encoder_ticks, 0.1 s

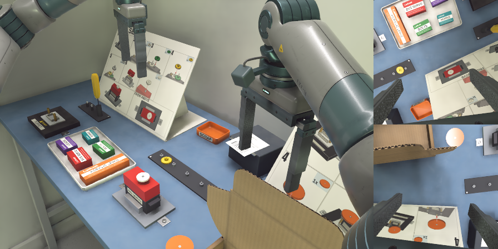R joints 99 3 -72 79 -85 110 -102, 595 73 200, 0 0 -100, 0 100 0, 128. L joints 124 72 -96 94 103 -115 24, 497 544 249, 0 0 -100, 0 100 0, 128. Torso joints 555. Base. Camera 242 -302 583, 38 76 -52, 90 -45 0
3169,2083,1231,2945,1081,3297,887,128,3462,2869,954,3120,3221,734,2324,128,555,0,0,2048

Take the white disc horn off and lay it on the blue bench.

3169,2084,1231,2945,1081,3297,887,128,3454,2871,963,3170,3241,745,2309,128,555,0,0,2048
